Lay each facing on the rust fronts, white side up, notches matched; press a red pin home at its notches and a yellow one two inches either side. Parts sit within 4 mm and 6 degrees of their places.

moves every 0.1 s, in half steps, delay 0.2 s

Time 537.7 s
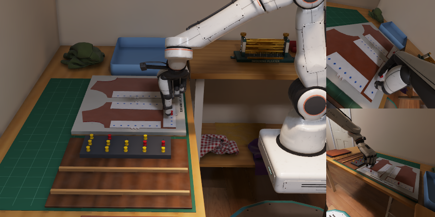C527 R505680601506600496478505598008t521547677i522589679m509562606r486557594l469555584e605567573

R463488471502466496500
R465488470502466496500
R465492470504466497500
R465494470506466497500
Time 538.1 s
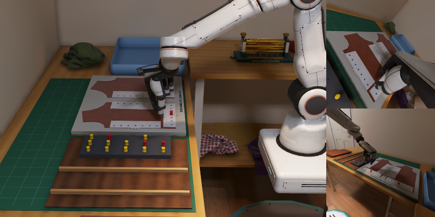C527 R497678595511599501454504589006t521547677i522586679m509562606r486557594l469555584e603567572

R465494470506466497500
R465494472504466498500
R465496472504466498500
R465498470506466499500
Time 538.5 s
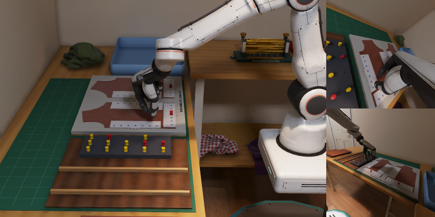C527 R489677589513599509433502574006t521547677i522586679m509562606r486557594l469555584e600568571

R465498470506466501500
R465498470506466501500
R467500470506466499500
R469500470506466499500
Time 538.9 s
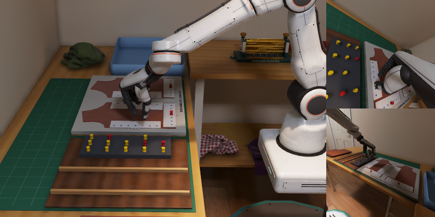C527 R481677582511598518415500553006t521547677i522586679m509562606r486557594l469555584e597569570

R467498470506466501500
R467500470504466502500
R467502472504466502500
R467502472506464503500
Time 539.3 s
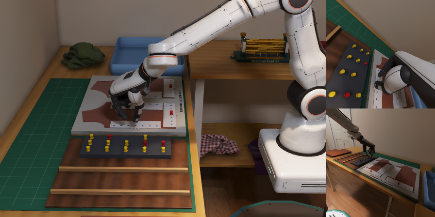C527 R473677576507596525405499530006t521547677i522586679m509562606r486557594l469555584e594570569

R469504472506466503500
R471506472504470502500
R465508470502478502500
R462512467500488502500
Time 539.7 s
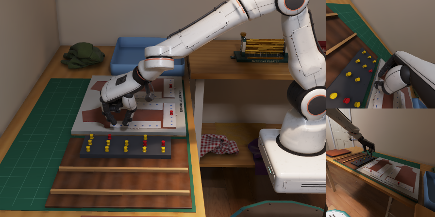C527 R465678570500595531400498504006t521547677i522586679m509562606r486557594l469555584e591571568

R474520479
R491524493
R500516500
hold
